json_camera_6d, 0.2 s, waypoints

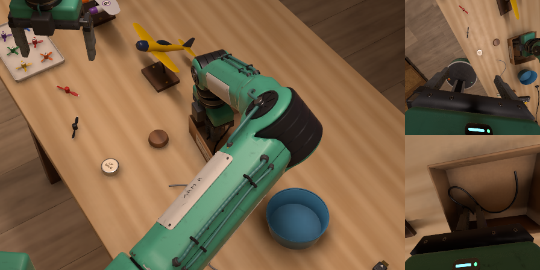R 23 -6 1461, 1 61 79, 44 71 -55, 16. L -259 -151 1146, 1 62 79, 100 5 -5, 110. Camera 1173, -1 -61 -79
{"right": {"position": [0.023, -0.006, 1.461], "rotation": [0.899, -0.352, 0.261, 0.439, 0.712, -0.549], "gripper": 0.016}, "left": {"position": [-0.259, -0.151, 1.146], "rotation": [0.075, -0.786, 0.614, 0.997, 0.054, -0.052], "gripper": 0.110}}

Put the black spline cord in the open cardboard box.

{"right": {"position": [0.023, -0.017, 1.446], "rotation": [0.899, -0.353, 0.260, 0.439, 0.712, -0.549], "gripper": 0.017}, "left": {"position": [-0.259, -0.151, 1.146], "rotation": [0.075, -0.787, 0.613, 0.997, 0.053, -0.053], "gripper": 0.110}}
